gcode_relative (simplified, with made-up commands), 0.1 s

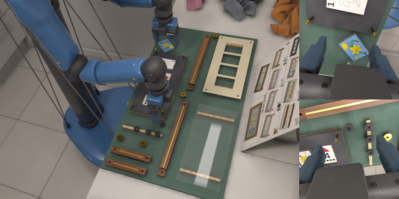R 456 -232 120, 0 0 -100, 0 -100 0, 94. L 366 119 90, 0 1 -100, -100 -1 0, 79. Base. Camera 725 -796 1074, -28 51 -82, 94 33 -11

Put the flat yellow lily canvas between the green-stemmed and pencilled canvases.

T2 G91 G1 X-5.7 Y24.1 Z0.2 A-0.3 B0.0 C0.0 S78.9
